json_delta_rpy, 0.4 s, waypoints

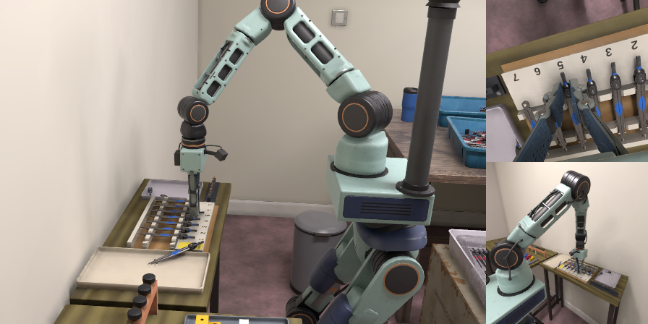R 464 -50 840, -2 0 -100, 2 100 0, 13. Base. Camera 300 1355 1471, 2 -94 -33, -100 -3 4

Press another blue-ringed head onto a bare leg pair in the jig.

{"arm": {"position": {"x": 2.4, "y": 0.2, "z": -1.3}, "rotation": {"roll": 0.1, "pitch": -0.3, "yaw": 0.1}, "grip": 0.00}, "base": {"forward": -0.1, "left": 0.2, "turn_left": 0.0}}
